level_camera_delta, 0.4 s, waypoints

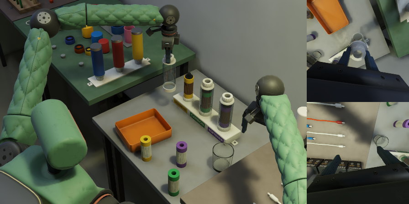R 347 1059 1053, 0 100 0, -81 0 58, 110. L 47 1090 1588, 0 100 0, 18 0 98, 41. Camera 1292, -1 65 76, 100 2 0

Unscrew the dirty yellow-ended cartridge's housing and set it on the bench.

R499500501500500500500 L490595500500503500489
